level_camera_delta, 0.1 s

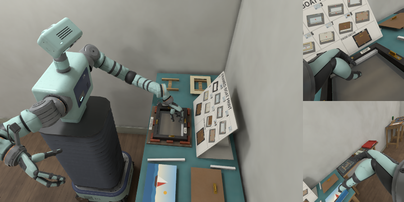R -305 584 326, 83 44 33, 34 7 -94, 81, tips 13 -10 103, 18 89 104, 3 90 105. L 105 974 818, -5 92 -38, -99 0 13, 12, tips 12 -22 105, 13 -57 105, 6 -36 62. Base. Camera 1017, -3 70 71, 100 4 0

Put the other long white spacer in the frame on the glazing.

R500500500 L493468500500500500499t500500500i499500500m500500500 B500500500
